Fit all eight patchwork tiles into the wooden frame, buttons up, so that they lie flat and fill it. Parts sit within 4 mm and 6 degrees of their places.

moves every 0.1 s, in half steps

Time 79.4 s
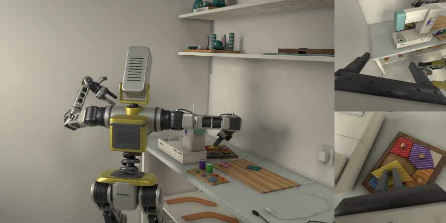C510 R579646788448579532553500585014e588592701 L419584812580557517504523403110e361608759

R470510526500446500500e473508589
R473512520500450498500
R477510517502458498500
R482510512500470500500
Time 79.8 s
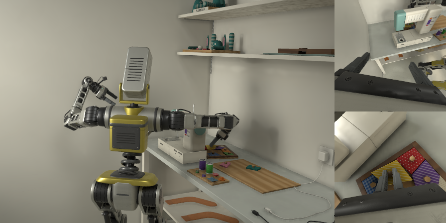C510 R573649792440579511518500598014e582594719 L419584812580557517504523403110e361609759

R487508506500480500500
R493504503500490500500
hold
hold
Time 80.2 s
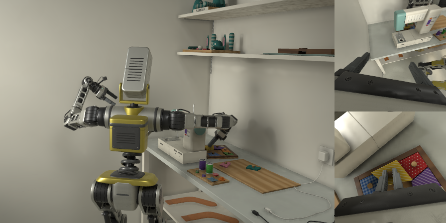C510 R571650793438579505509500600014e579595724 L419584812580557517504523403110e361608759

hold
R502504498
R504510499
R504514501
R500514500
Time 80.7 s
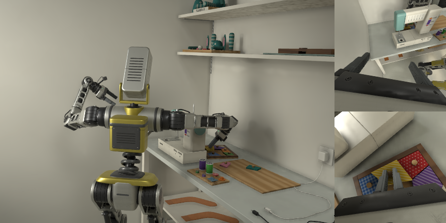C510 R572651793438579505509500600014e579596724 L419584812580557517504523403110e361609759

R500512500
R500510500
R500510500
R498508500
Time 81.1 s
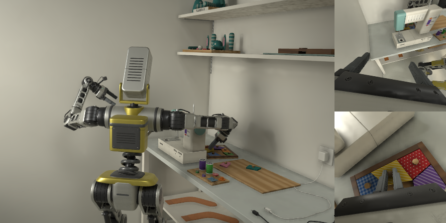C510 R572654793439579505509500600014e578597725 L419584812580557517504523403110e361609759

R498506500
R500504500
R502504500
R500504500
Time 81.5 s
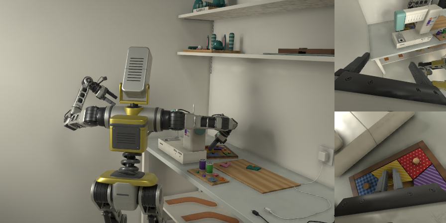C510 R572655793439579506509500600014e578598725 L419584812580557517504523403110e361609759

hold
hold
hold
R500500500500500500516
hold
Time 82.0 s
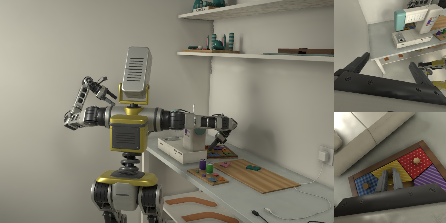C510 R572655793439579505509500600020e578598725 L419584812580557517504523403110e361609759

hold
hold
R500498500
R500494500
R502484500
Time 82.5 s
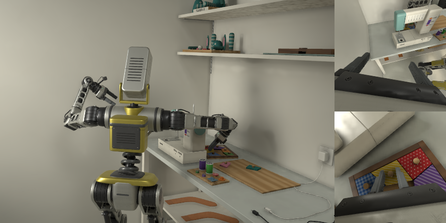C510 R572655793439579505509500600030e578598725 L419584812580557517504523403110e361609759

R504476499
R508472487500498498503
R510470469501494496500
R516470444501490496507
